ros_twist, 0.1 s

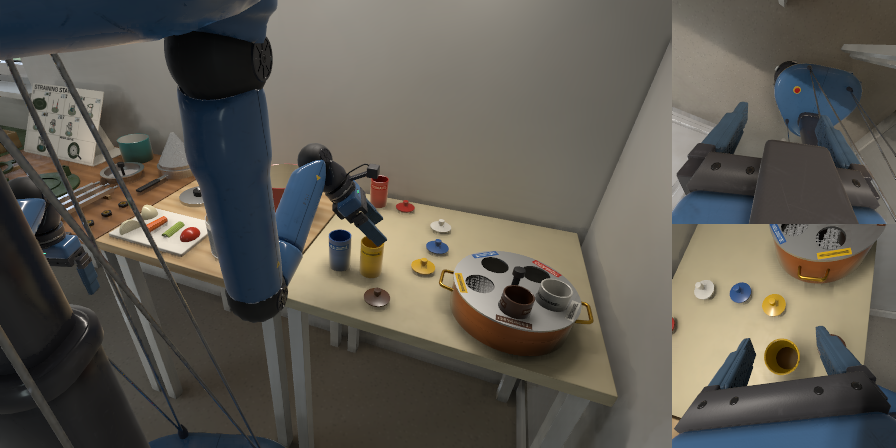R 384 -434 141, 2 -65 -76, -100 -4 0, 82. L 231 248 63, 0 0 -100, 0 -100 0, 94. Base. Camera -376 -369 627, 85 4 -53, 5 -100 1

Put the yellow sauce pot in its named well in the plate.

right_twist: {linear: {x: 0.018, y: 0.034, z: -0.025}, angular: {x: 0.01, y: -0.01, z: 0.02}}
right_gripper: {position: 0.082}
left_twist: {linear: {x: 0.000, y: 0.000, z: 0.000}, angular: {x: 0.00, y: 0.00, z: 0.00}}
left_gripper: {position: 0.094}
cmd_vel: {linear: {x: 0.000, y: 0.000}, angular: {z: 0.00}}
